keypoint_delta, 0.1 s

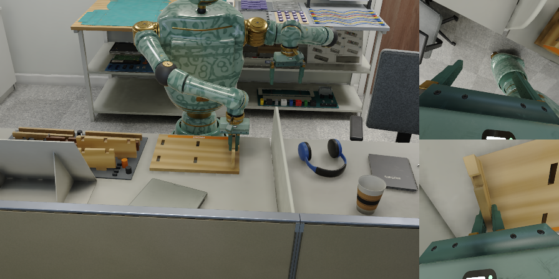R 102 947 1489, 0 100 1, -100 0 6, 12. L 324 773 1734, 0 100 0, -99 0 -13, 110. Base. Camera 1007, 1 52 85, 100 -1 0

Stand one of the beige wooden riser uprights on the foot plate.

R500503499514499499486499500 L500500499 B500500500
